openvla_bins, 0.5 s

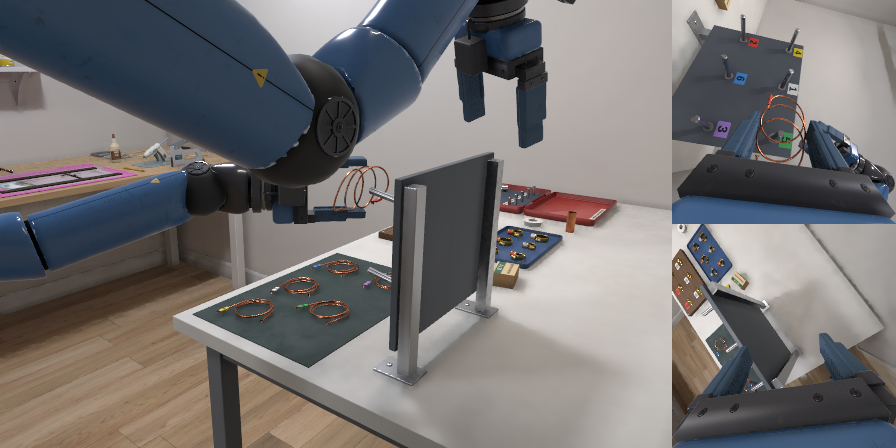R 203 -127 646, 23 79 57, 42 45 -79, 94. L 31 -53 764, 99 -2 11, 1 -96 -27, 65. Camera 1227, 0 -96 -29

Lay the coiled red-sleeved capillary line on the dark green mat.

128 128 128 128 128 128 255 122 125 132 128 128 128 171
